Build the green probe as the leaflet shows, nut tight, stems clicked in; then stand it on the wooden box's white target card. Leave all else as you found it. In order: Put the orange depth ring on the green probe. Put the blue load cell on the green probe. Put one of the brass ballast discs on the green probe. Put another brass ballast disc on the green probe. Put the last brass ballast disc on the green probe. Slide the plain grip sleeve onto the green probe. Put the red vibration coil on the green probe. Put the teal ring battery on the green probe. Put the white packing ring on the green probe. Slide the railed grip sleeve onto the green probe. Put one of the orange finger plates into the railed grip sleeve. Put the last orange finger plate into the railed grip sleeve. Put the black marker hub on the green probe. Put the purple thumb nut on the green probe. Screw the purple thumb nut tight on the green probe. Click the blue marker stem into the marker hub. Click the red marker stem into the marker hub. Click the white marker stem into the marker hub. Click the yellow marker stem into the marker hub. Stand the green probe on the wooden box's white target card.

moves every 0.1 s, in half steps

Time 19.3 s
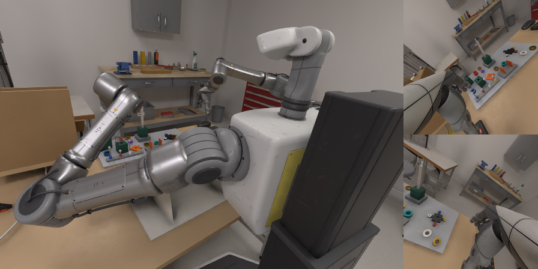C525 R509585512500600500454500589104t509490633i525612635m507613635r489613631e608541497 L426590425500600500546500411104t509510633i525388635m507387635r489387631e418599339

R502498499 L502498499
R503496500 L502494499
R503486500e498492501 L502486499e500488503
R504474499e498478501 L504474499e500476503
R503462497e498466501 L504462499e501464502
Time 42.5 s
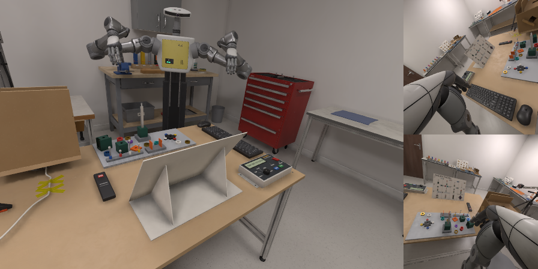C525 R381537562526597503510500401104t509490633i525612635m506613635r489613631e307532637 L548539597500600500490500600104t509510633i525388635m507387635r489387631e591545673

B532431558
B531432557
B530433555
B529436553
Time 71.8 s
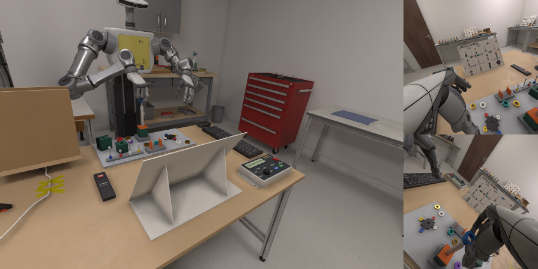C525 R426580512499600499573500432015t516529622i518571623m507549568r489547560e331571515 L476579538467591476440500580104t509510633i525388635m507387635r489387631e498577646

Rt500509498
Rt500509498
R498500501t500509498
R496508501500498497500t500509498
R493518501502498496500t500509498
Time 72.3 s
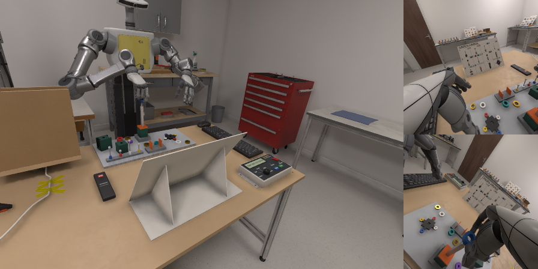C525 R426581512500600500573500432015t516529622i518571623m507549568r489547560e330572516 L476579538467591476440500580104t509510633i525388635m507387635r489387631e498577646

R493522501t500509498
R496524501t500509498
R498524501t500509498
R500524503t500509498
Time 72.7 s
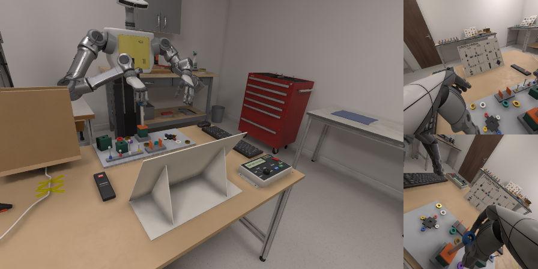C525 R425586512501600501573500432015t516529622i518571623m507549568r489547560e327574518 L476579538467591476440500580104t509510633i525388635m507387635r489387631e498577646

R498522501500500497500t500509498
R498522501503500495500t500509498
R497528500511500488500t500509498
R497534500517500483500t500509498
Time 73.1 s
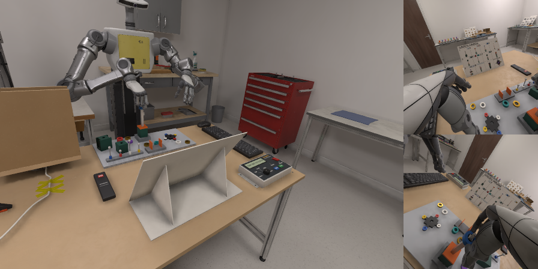C525 R426591512505600504573499432015t516529622i518571623m507549568r489547560e324577521 L476579538467591476440500580104t509510633i525388635m507387635r489387631e498577646

R496540498522500479500t500509498
R496544498523500478500t500509498
R496546498523500478500t500509498e456524534
R497546500520502480500t500509498e462522532
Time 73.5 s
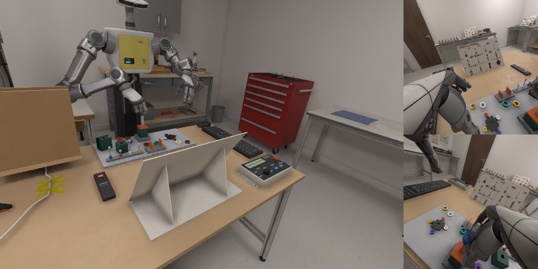C525 R426600512519596520574500432015t516529622i518571623m507549568r489547560e314583528 L476579538467591476440500580104t509510633i525388635m507387635r489387631e498577646

R497554500511502488500t500509498
R498562501503500495500t500509498
R500562503t499509498
R500554503t499509498
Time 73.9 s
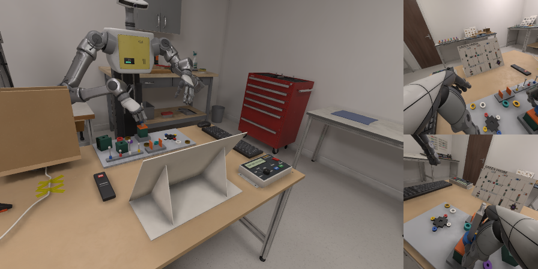C525 R426610512524594525573500432015t516529622i518571623m507549568r489547560e311587534 L476579538467591476440500580104t509510633i525388635m507387635r489387631e498577646

R500534503t499509498
Rt499509498
Rt499509498
Rt499509498
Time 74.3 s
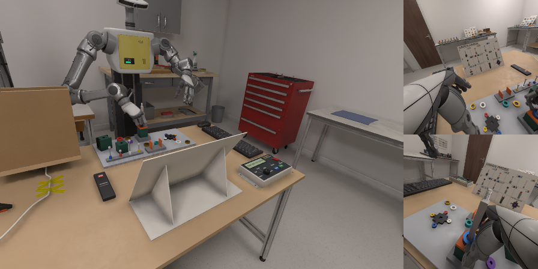C525 R426616512524594525573499432015t516529622i518571623m507549568r489547560e310588536 L476579538467591476440500580104t509510633i525388635m507387635r489387631e498577646

Rt499509498
R498498501t499509497 Li499500500m500507500r500502500
Rt499509497 Li496500500m499528494r499521500
Rt499509498 Li493500500m499554474r499555485
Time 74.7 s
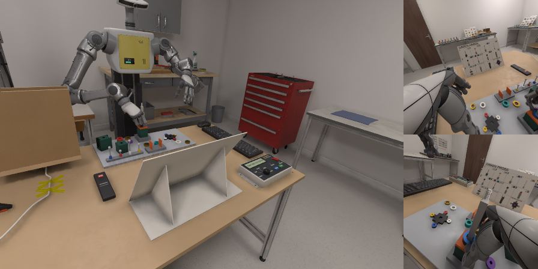C525 R426616512524594525573499432015t516529622i518571623m507549568r489547560e310588536 L476579538467591476440500580096t509510633i522387635m506408632r488401632e498577646

Rt499508498 Li493500500m500555451r500562458
Rt499508498 Lm501533458r501543444
Rt499509498 Lm501510477r502515458
Rt499509498 Lm501502492
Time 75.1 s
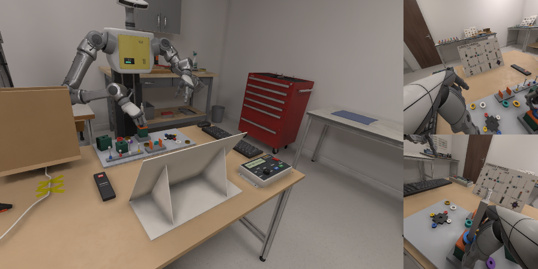C525 R426616512524594525573499432015t516529622i518571623m507549568r489547560e310588536 L476579538467591476440500580074t509510633i517388634m506453586r489457575e498577646

Rt499508498 Lm500500494r501500494
Rt499508498 Lm500500495r500500498
Rt500504499i501496499 L503506497499498498500t501495501i500508502
R500496503t500501500i500499500 L509522489t501491501i499512502
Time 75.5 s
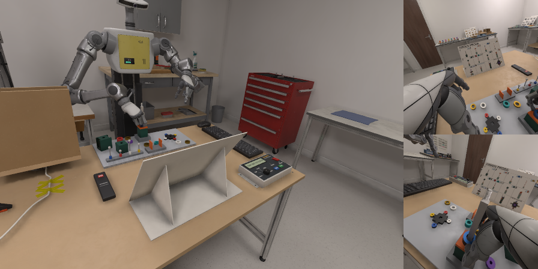C525 R426616512524594525573499432015t516529622i518571624m507549568r489547560e310588536 L477580538468591475440500580069t509507634i517392635m507453580r489457571e498577646

Rt500499500i500501500 L517538483502496499500t502489501i500514501
R498496501 L523550478502494499500t502490500i500511499
R496496498t500499500i500501500 L525556474502492499500t502491499i500509496
R491494492t500499500 L527560473499492498500t502491496i500508493
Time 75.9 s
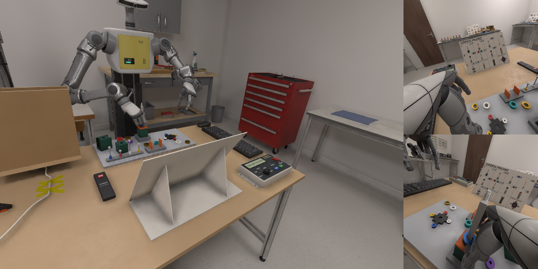C525 R425616512524594525573499432018t516527622i518573624m507549568r489547560e310588536 L482591532469592475437499577047t511494634i516409633m507453580r489457571e495580646

R482490481t499495500i499505500m500500501r500500501 L527560470499492498500t502491493i500509491
R471486472t499496500m500499506r500498505 L527560470499492498500t502490490i500509491
R462474461t500498500r500499505 L527560470500492497500t502490492i500509495
R454462455498502501500m500500506r500499506 L528562471500492497500t502490495i500504498
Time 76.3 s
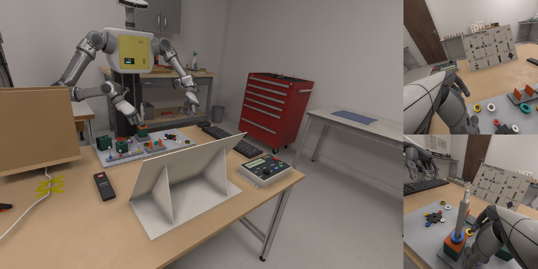C525 R419612505524594524573499432023t515523622i517578624m507548573r489545565e305584533 L487603526471592474433500574028t514481623i517420624m507453580r489457571e491583643

R448444450497506503500m500500506r500499506 L528562471500492497500i500504500
R445428450498510504500m500499506 L528562471499492498500t499498502i501507498m500500499r500500499e483506480
R445416447497512505500r500499503 L527558473499492498500t498507502i500501500m500501500r500499500
R446412448497512505500r500499502 L525554474499492498500t500504499i500499500r500499500
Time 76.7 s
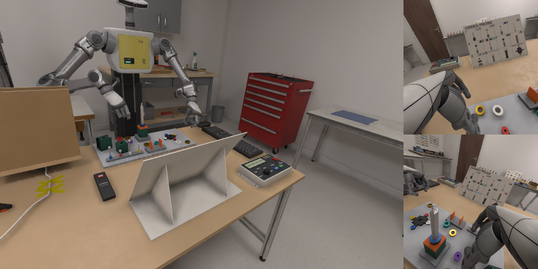C525 R408598494523595521568499427022t515524622i517578624m507547579r489544570e297575527 L493616520473592473429500571026t514480624i517424623m507453580r489456571e488585640

R446414448497512505500m500500501 L522548476500492497500t500500498m500500501r500500501
R446416451497512505500 L520538480t501496498
R453424456497512505500 L513524487499496498500t501495499
R460438465497510505500 L506510498t501490498i502510497m500500498r500500498
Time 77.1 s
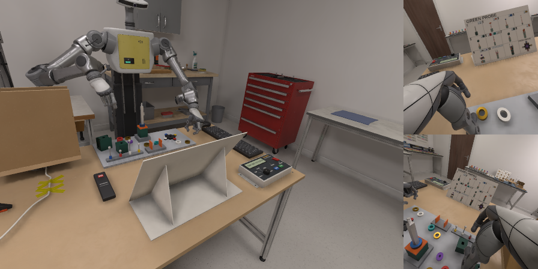C525 R398582484522596517562500421022t515524622i517578624m507547580r489543571e291563522 L497623516474593473427500569023t515477622i517423623m507453580r489457572e485586636

R474458478 Lt500499500i500501500m500500499r500500499
R488480492 Lt500501501m500500501
Li499495502m500500501r500500501
R501498502
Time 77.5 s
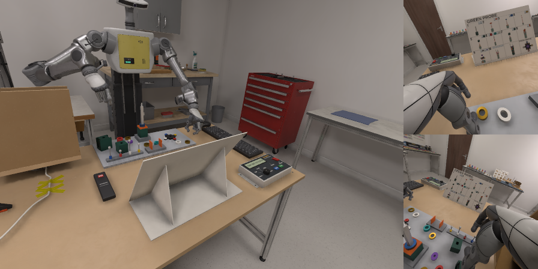C525 R395578481521597516561500420022t515524622i517578624m507547580r489543571e289559520 L497624516475593472427500568021t515476622i517424624m507453580r489456571e485586636

L501498502
L497506497
L491520492
L485532489
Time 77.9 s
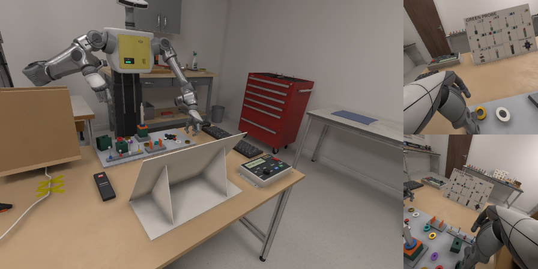C525 R395578481521597516561500420022t515524622i517578624m507547580r489543571e289559520 L496626515475593472427500568022t515476622i517423624m507453580r489456571e484586635

L484536487
L487534487500500500500
L491532492
L496528498
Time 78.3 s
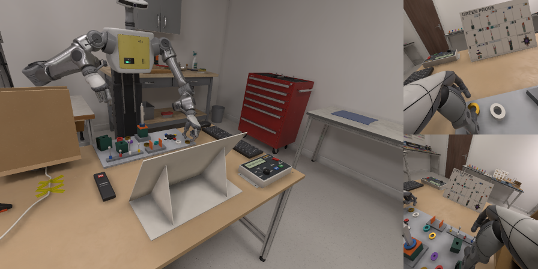C525 R395578481521597516561500420022t515524622i517578624m507547580r489543571e289559520 L493634512474593473427500568022t515476622i517423624m507453580r489456571e480588632

L498526501
L500518503
L500510503
hold
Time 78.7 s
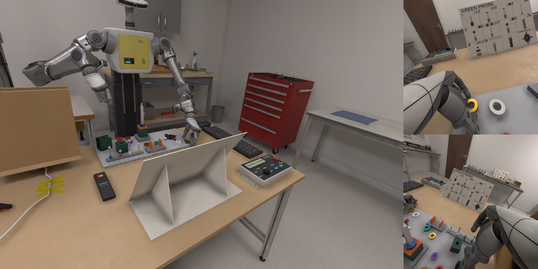C525 R395578481521597516561500420022t515524622i517578624m507547580r489543571e289559520 L493637512475593473427500568022t515476622i517423624m507453580r489456571e478589632

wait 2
Lt500496500i500504500
Lt501494500i501505500
Li501505500
Lt500499500i501505500
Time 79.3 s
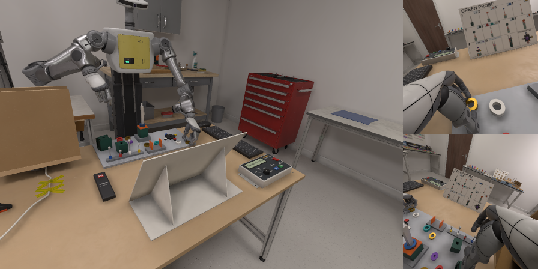C525 R395578481521597516561500420022t515524622i517578624m507547580r489543571e289559520 L493637512475593473427500568016t516472623i518427624m507453580r489456571e478589632

Lt500498499i500503499
Lt500494498i500506497m500500498r500500497
Lt501490497i501508496m500500496
Lt501490498r500500497
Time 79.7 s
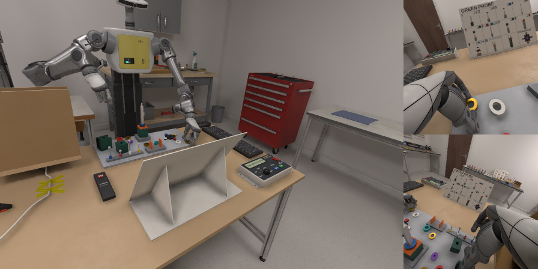C525 R395578481521597516561500420022t515524622i517578624m507547580r489543571e289559520 L493637512475593473427500568015t516472622i518428623m507453579r489456570e478589632

L501490502t500490498i501508497m500500497r500500497
L501478502t500491498m500500497r500500497
L497462503t500491498m500500497r500500497e517488499
L487448503500502500500t500491498m500500497r500499497
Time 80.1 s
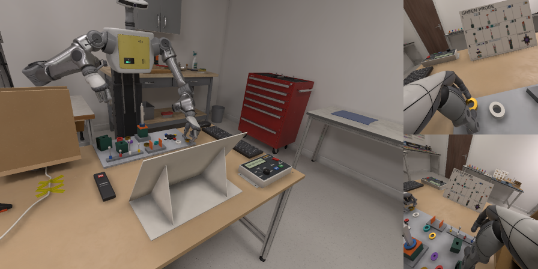C525 R395578481521597516561500420022t515524622i517578624m507547580r489543571e289559520 L493634512475593473427500568014t516471622i518428623m507453574r489456566e479588632

L467432501500506500500t500491498m500500497r500499497
L443424501501510502500
L426418502501512502500t500491498m500500497r500499497
L418416501500512500500
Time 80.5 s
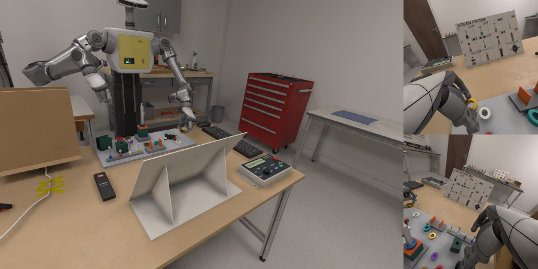C525 R395578481521597516561500420022t515524622i517578624m507547580r489543571e289559520 L483619512473593474431500572014t516471622i518428623m507453571r489455562e481587632

L416418503500512500500
L415418501501514502500t500491498m500499498r500499499e501486470
L415422501501514502500e502482465
L415426501501514502500
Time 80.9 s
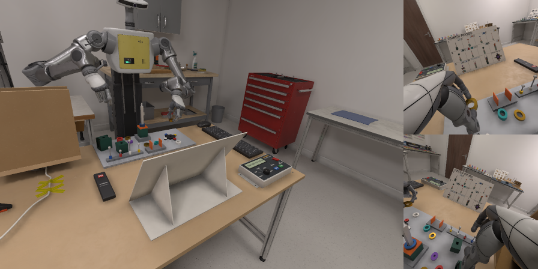C525 R395578481521597516561500420022t515524622i517578624m507547580r489543571e289559520 L468605512471593476436501577015t516471622i518428623m507452568r489454560e481585627

L413430502501514502500
L413436502501514502500
L412440501500514500500
L415446501500514500500
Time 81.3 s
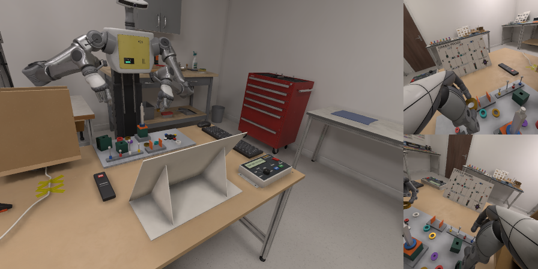C525 R395578481521597516561500420022t515524622i517578624m507547580r489543571e289559520 L448590512469593479444500583015t516471622i518428623m507452568r489454560e477583619

L415450501500514500500
L415450501501514502500t500491498m500499500e496470451
L424460503501512502500t500491498e511460457
L440476503500510500500t500491498e504472468
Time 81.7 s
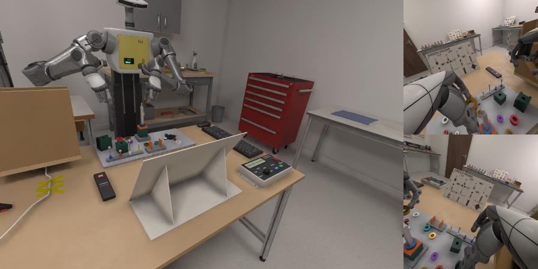C525 R395578481521597516561500420022t515524622i517578624m507547580r489543571e289559520 L431581512467593482452500588015t516471622i518428623m507451568r489454560e476578610

L461492504500506500500t500491498e493490482
Lt500491498
L497498503t500491498
Lt500491498
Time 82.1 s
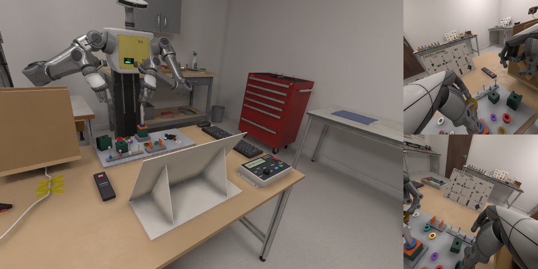C525 R395578481521597516561500420022t515524622i517578624m507547580r489543571e289559520 L426580512467593483454500589015t516471622i518428623m507451568r489454560e475577608

Lt500491498
L501502504500502503500t500491498
L500514506498502504500t500491498
L500522506t500491498
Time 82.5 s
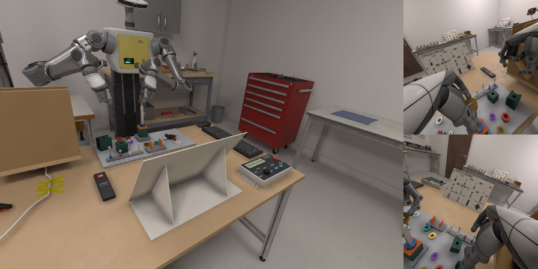C525 R395578481521597516561500420022t515524622i517578624m507547580r489543571e289559520 L426582512465592483455500589015t516471622i518428623m507451568r489454560e475578609

L501526504t500491498
L501524504t500491498
L500524503t500491498
L500528503t500491498
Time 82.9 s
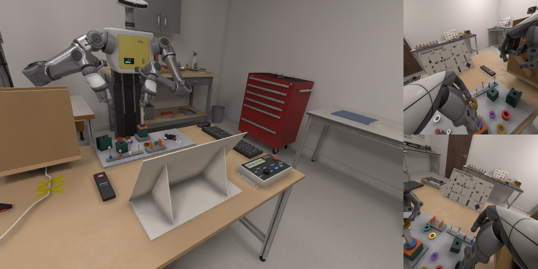C525 R395578481521597516561500420022t515524622i517578624m507547580r489543571e289559520 L426587512465592483455500589015t516471622i518428623m507451568r489454560e474580612

L500532503t500491498
L500542503t500491497
L501556502t500491497
L501568502t500491498
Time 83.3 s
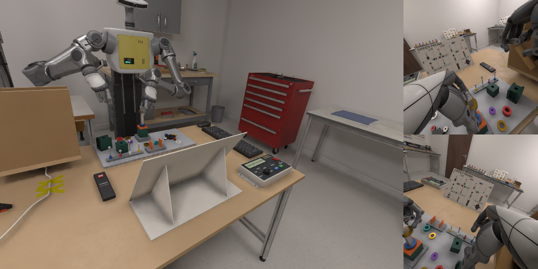C525 R395578481521597516561500420022t515524622i517578624m507547580r489543571e289559520 L426598512465592483455500589015t516471622i518428623m507451568r489454560e473584615

L500570503t500491498e491522526
L501566504t500491498e492518525
L501562504t500491498e492518522
L500546503t500491498e492514515
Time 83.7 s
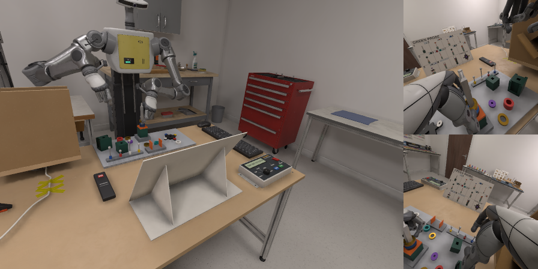C525 R395578481521597516561500420022t515524622i517578624m507547580r489543571e289559520 L426611512465592483455500589015t516471622i518428623m507451568r489454560e471588621

L500524503t500491498e495508507
Lt500491498e498500501
Lt500491498
L500496503t500491498i501508498
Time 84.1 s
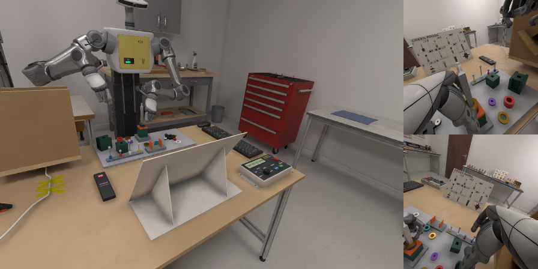C525 R395578481521597516561500420022t515524622i517578624m507547580r489543571e289559520 L426613512465592483455500589015t516471622i518428623m507451568r489454560e470589622

Lt500491498
R501502504i500499500 Lt500493498i501506498
R506520513498494501500 Lt500498500i501503499
R511542525497486503500 L500496503t500501500i500500499
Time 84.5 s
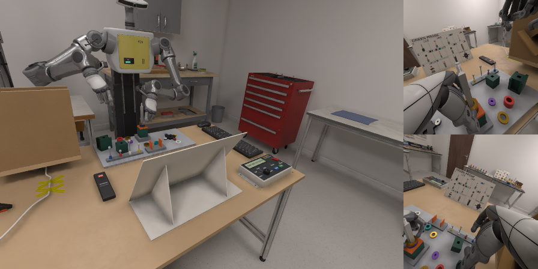C525 R396581483520597516563500422022t515524622i517577624m507547580r489543571e289560520 L426613512465592483455500589016t516471622i518428624m507451568r489454560e470589622

R513564534494478505500 L500494503t500501500
R515576540495474507500 Lt500501500i500499500
R518582543494472505500 L507496505t500501500i500499500
R519582541494472505500 L515494508t500503500i500497500
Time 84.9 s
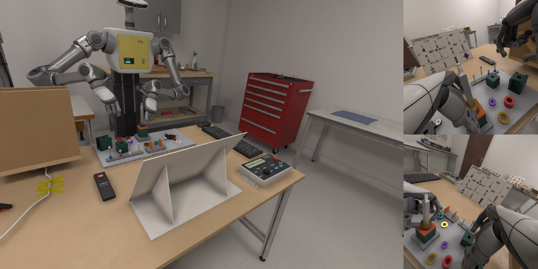C525 R399597490513598515576500435022t515524622i517577624m507547580r489543571e290565524 L426613513465592483455500589018t516473623i518426623m507451568r489454560e470589622

R518582543494472505500 L526492515t499504500i499496500
R518582543494472505500 L535486520m500501504r500501504
R518582543493472504500 L547478525500498500500t500501500m500501506r500501506
R516578541493474504500 L554468530m500500506r500501506
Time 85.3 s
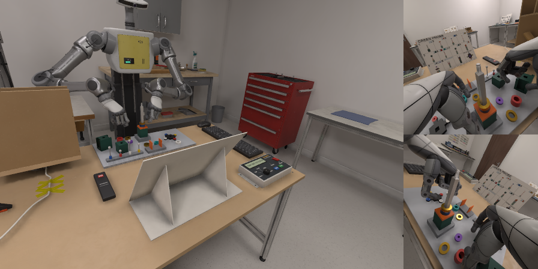C525 R402615498506599512588500452022t515524622i517577624m507547580r489543571e292571527 L434609517465592482454500589023t515476623i517423623m507452572r489455565e475588626

R514564535494478502500 L565458537498496501500m500500507r500501506e550482531
R509548526494484502500 L573448540498492501500m500500506r500501505e555478535
R506526516496490501500 L580442542500490500500m500501505r500501504
L580440542501490502500r500501502
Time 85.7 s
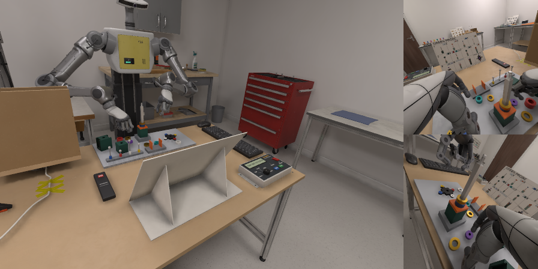C525 R404623502504599509592500461022t515524622i517577624m507547580r489543571e293575530 L449599524466592479450501586023t515476622i517423623m507453579r489456571e485585633

L580438542501490502500
L579438544501490502500
L579440544500490500500
L574444542498490501500
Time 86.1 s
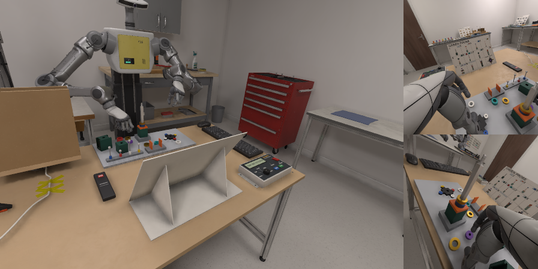C525 R404623502504599510592500461022t515524622i517577624m507547580r489543571e293575530 L465587533467591477443500582022t515476622i517423623m507453580r489457571e494579641

L561452535498492501500e536470530
L546462527501494502500
L526478515
L509492505500498500500
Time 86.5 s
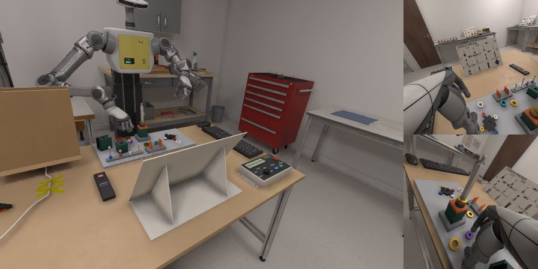C525 R404623502504599509592500461022t515524622i517577624m507547580r489543571e293575530 L474581537467591476440500580022t515476622i517423623m507453580r489457571e500574646

hold
hold
R503512510
R505528519
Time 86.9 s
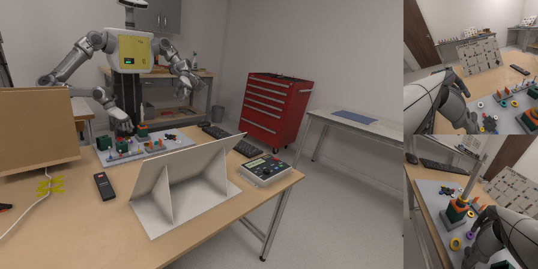C525 R404625504504599510592500461022t515524622i517577624m507547580r489543571e294576530 L474581537467591475440500580022t515476622i517423623m507453580r489457571e500575646

R508538525
R508536522
R506534516
R503530510
